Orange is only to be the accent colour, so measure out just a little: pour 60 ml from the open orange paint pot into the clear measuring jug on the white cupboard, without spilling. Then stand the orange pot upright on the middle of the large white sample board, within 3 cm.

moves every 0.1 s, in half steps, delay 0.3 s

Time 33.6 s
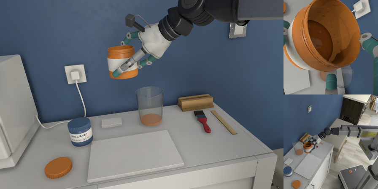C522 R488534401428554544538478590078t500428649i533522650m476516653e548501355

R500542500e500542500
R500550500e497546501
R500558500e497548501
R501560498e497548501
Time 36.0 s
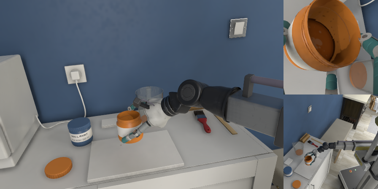C522 R488589401429556543537478590078t500428649i533522650m476516653e547555355

R500542500e503548499
R500534500e504540497
R501522498e501526498
R500510500e500512500
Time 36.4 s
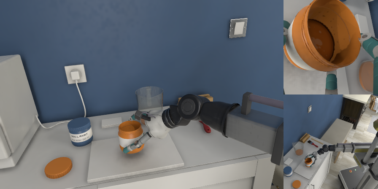C522 R488599401429555543538478590078t500428649i533522650m476516653e548565355

hold
hold
hold
hold
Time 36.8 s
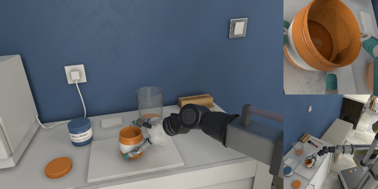C522 R488604401428554544538478590078t500428649i534522650m476516653e548571355

Rt500506502i503501500m498501500
Rt500492498i514508500m496502500
Rt500483494i515507500m493502499
Rt500480491i516506499m492500498
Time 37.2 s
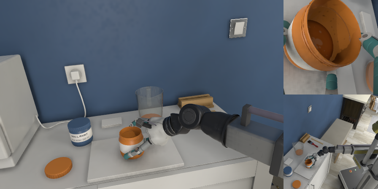C522 R488604401428554544538478590078t500428649i534522650m476516653e548571355

Rt500484492i510504498m494501498
Rt500490495i503501497
Ri500500498m498501498
Rt500497499i498499499m499500498
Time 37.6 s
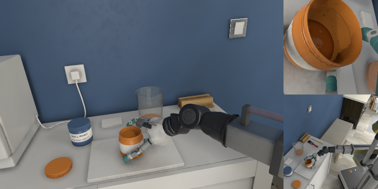C522 R488604401428554544538478590102t500413644i548529650m471518652e548571355

Rt500496498m500500498
Rt500495497i499499499m501499497
Rt500497498
hold
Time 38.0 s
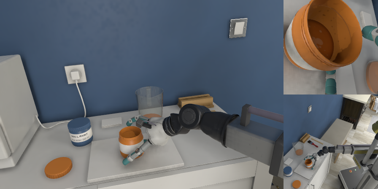C522 R488604401428554544538478590113t500403639i551530647m468519650e548571355

hold
R505500503i501500500
R509500504
R520500505
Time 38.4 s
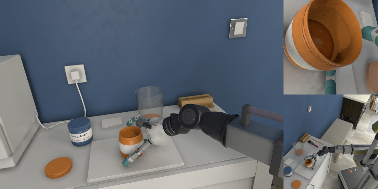C522 R488604401428554544538478590113t500398636i549529647m469518647e548571355

R528498502
R538488494504500506500
R542478486508500511500
R545466479510500516500
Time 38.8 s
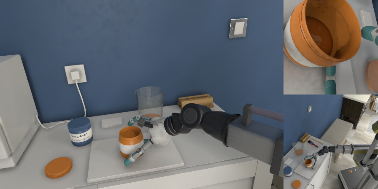C522 R490604402428554543538478590114t500398636i550529647m469518647e550571355

R544462477511500519500
R546460473511500519500
R545462470511500519500
R544468472508500515500
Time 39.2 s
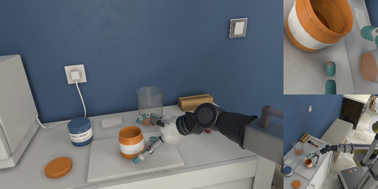C522 R497601400426549545539477589114t500398636i550529647m469518647e559571351

R541478475506500511500
R528488482
R519494489
R509498495
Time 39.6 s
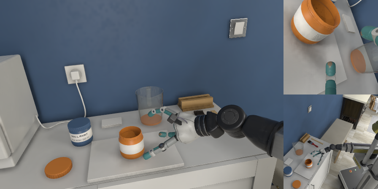C522 R507593394420535549542475587114t500398636i550529647m469518647e570571343

hold
hold
hold
hold
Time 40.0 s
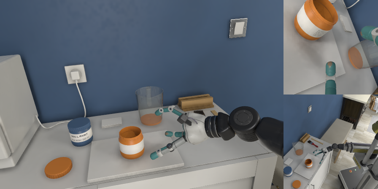C522 R511591391419532549543475587114t500398636i550529647m469518647e575571340

hold
hold
hold
hold
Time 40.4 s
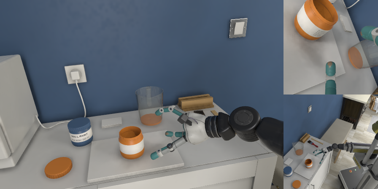C522 R511591391419532549543475587114t500398636i550529647m469518647e575571340

hold
hold
hold
hold
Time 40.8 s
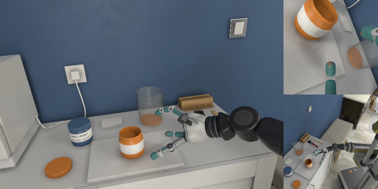C522 R511591391419532549543475587114t500398636i550529647m469518647e575571340

hold
hold
hold
hold
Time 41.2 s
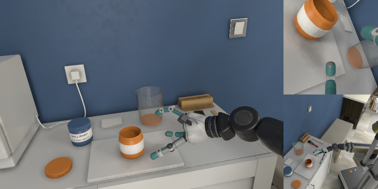C522 R511591391419532549543475587114t500398636i550529647m469518647e575571340

hold
hold
hold
hold
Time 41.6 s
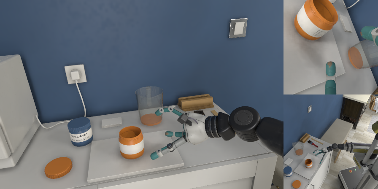C522 R511591391419532549543475587114t500398636i550529647m469518647e575571340

done
